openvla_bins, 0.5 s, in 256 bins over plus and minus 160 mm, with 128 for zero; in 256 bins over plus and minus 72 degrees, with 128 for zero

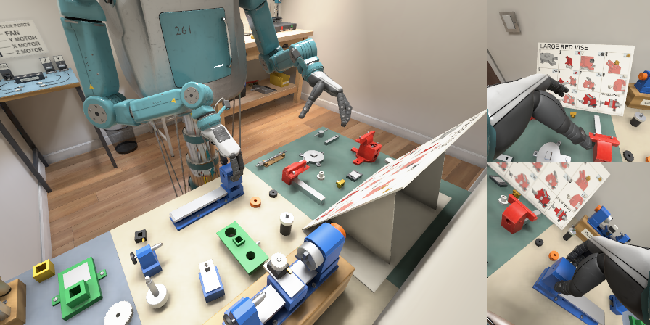R -35 24 652, 6 78 62, 59 48 -65, 37, tips 15 18 124, 22 70 125, 3 70 125. L 228 -129 660, -24 97 0, -92 -22 33, 96, tips 15 12 123, 21 -106 124, 4 -106 125. Base. Camera 503, -3 -80 -61

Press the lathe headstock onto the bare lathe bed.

128 135 133 128 128 128 60 128 128 128 128 128 128 128 128 128 128 128 128 128 128 128 255 128 128 128 128 128 128 128 128 128 128 128 128
